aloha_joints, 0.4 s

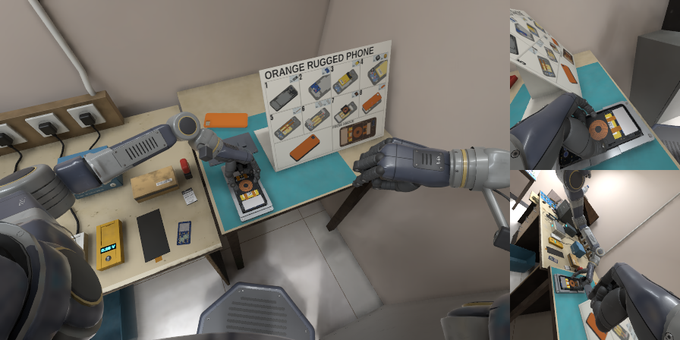R joints 92 69 -81 119 124 -67 -64, 350 -172 222, 23 40 -89, 11 90 43, 0, tips 21 44 80, 17 48 124, 6 43 74, -10 40 66, -22 39 60. L joints 48 63 -95 84 103 -58 -27, 435 69 32, -37 -22 -90, -49 87 -1, 29, tips 16 -16 125, 15 -76 125, 6 -44 63, -10 -42 56, -22 -41 51. Torso joints 554. Base. Head 6 56. Camera 103 7 603, 55 6 -83, 11 -99 0
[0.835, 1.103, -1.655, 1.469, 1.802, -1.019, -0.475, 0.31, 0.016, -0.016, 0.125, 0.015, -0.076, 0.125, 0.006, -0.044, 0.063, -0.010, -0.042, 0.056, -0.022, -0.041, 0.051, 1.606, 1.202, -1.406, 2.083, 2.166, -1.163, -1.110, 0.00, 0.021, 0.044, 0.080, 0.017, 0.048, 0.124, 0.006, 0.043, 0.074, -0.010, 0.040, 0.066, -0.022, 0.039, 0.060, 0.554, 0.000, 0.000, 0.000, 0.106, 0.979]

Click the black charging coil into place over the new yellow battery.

[0.843, 1.109, -1.660, 1.486, 1.796, -1.009, -0.461, 0.15, 0.015, -0.029, 0.123, 0.016, -0.065, 0.124, 0.006, -0.044, 0.063, -0.010, -0.042, 0.057, -0.021, -0.041, 0.051, 1.611, 1.200, -1.408, 2.086, 2.165, -1.164, -1.112, 0.00, 0.021, 0.044, 0.081, 0.017, 0.048, 0.124, 0.006, 0.043, 0.075, -0.010, 0.040, 0.066, -0.022, 0.039, 0.060, 0.555, 0.000, 0.000, 0.001, 0.103, 0.977]
